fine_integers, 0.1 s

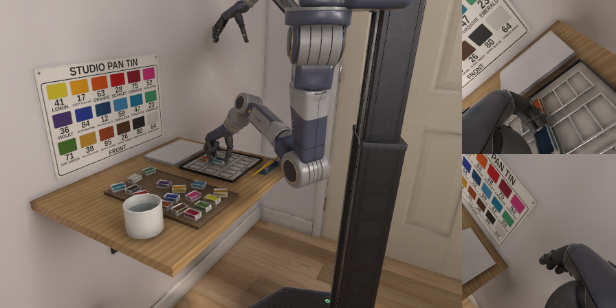R 366 -383 409, 0 0 -100, 100 0 0, 96, tips 15 -12 123, 21 106 124, 4 106 125, -13 107 122, -28 104 102. L 356 -120 35, 2 -1 -100, -94 35 -2, 34, tips 15 -22 124, 24 -71 125, 7 -72 125, -10 -42 56, -22 -42 51. Base. Camera 117 965 495, 17 -91 -37, -98 -18 0
36592,-38331,40904,-22192,-22191,4,9600,1493,-1203,12307,2112,10563,12424,394,10632,12533,-1255,10667,12163,-2814,10435,10223,35628,-12006,3454,-17867,25751,-263,3409,1534,-2237,12412,2403,-7127,12538,677,-7165,12514,-971,-4239,5611,-2183,-4161,5113,0,0,0

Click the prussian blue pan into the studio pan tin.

36588,-38341,40901,-22200,-22196,4,9600,1492,-1200,12307,2113,10562,12425,393,10631,12533,-1256,10666,12164,-2815,10434,10224,35645,-12037,2796,-17860,25753,-287,1941,1809,-5099,11522,2215,-5708,12212,579,-5897,12089,-983,-4222,5624,-2118,-4081,5176,-13,14,0
